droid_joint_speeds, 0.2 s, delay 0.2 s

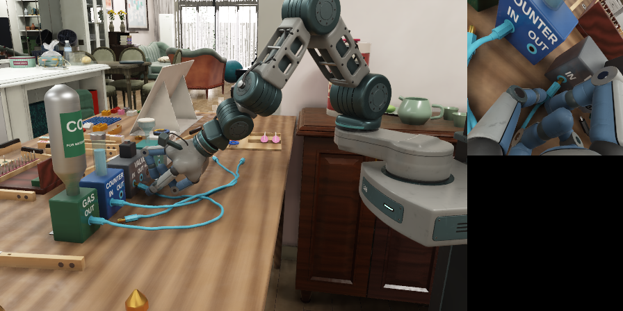R joints 57 -81 36 115 31 -8 127, 669 -94 25, 70 -24 -67, -32 -95 1, 4, tips 0 -11 158, 21 0 125, 0 12 159, 23 0 99. Torso joints 519. Base. Camera 616 820 380, -14 -95 -29, -99 15 0

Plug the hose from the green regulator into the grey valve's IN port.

[0.00, 0.04, -0.06, -0.02, -0.07, 0.11, -0.07, 1.00, 0.000, 0.004, -0.006, 0.000, 0.000, 0.000, 0.000, 0.000, 0.000, 0.000, 0.000, 0.000, 0.000, 0.000, 0.000, 0.00]
